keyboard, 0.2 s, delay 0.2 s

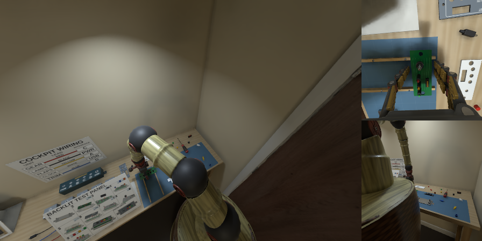R -291 1042 405, 0 100 0, -49 0 87, 74. Base. Camera 1911, 0 71 71, 100 0 0

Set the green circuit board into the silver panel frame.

> d1 r1 x10
